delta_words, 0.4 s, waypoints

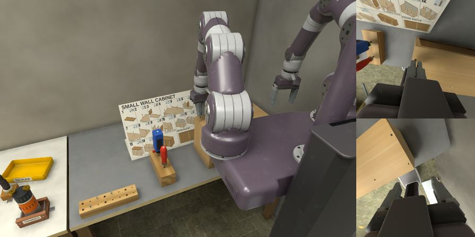R 480 537 905, 0 100 -1, 100 0 7, 80. L 99 601 910, 0 100 0, 93 0 37, 6. Base. Camera 1659, -1 57 82, 100 2 0

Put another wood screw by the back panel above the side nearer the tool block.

R right 0 L left 1 down 7 away 1 tipaway 0 close 6 B500500500
